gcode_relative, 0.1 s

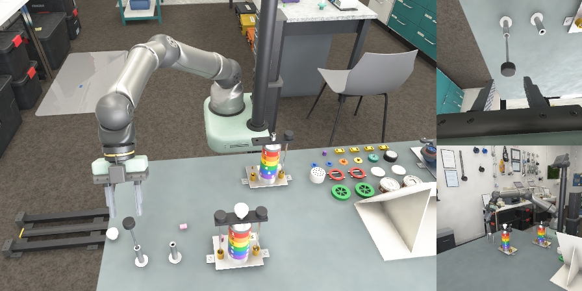R 355 691 217, 0 53 -85, -100 0 0, 47. Camera 188 1133 789, -7 -74 -66, -100 10 0

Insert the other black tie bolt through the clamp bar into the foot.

G91 G1 X0.0 Y0.2 Z-8.5
